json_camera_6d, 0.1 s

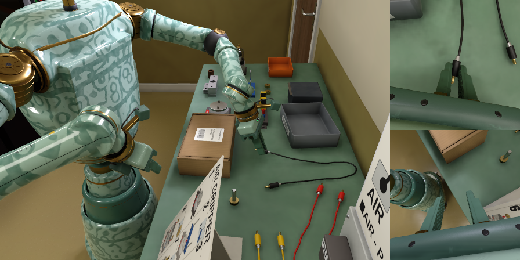R -112 85 704, 31 40 86, 88 22 -42, 40. L 209 59 926, 42 81 41, -37 56 -74, 12. Base. Camera 642, -7 -81 -58
{"right": {"position": [-0.112, 0.085, 0.704], "rotation": [0.357, -0.891, 0.281, 0.880, 0.219, -0.422], "gripper": 0.040}, "left": {"position": [0.209, 0.059, 0.926], "rotation": [0.830, -0.157, -0.536, -0.372, 0.560, -0.740], "gripper": 0.012}, "base": [0.000, 0.000, 0.000]}

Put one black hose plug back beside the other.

{"right": {"position": [-0.112, 0.085, 0.704], "rotation": [0.356, -0.891, 0.281, 0.880, 0.219, -0.422], "gripper": 0.040}, "left": {"position": [0.203, 0.075, 0.910], "rotation": [0.873, -0.240, -0.425, -0.222, 0.580, -0.784], "gripper": 0.000}, "base": [0.000, 0.000, 0.000]}
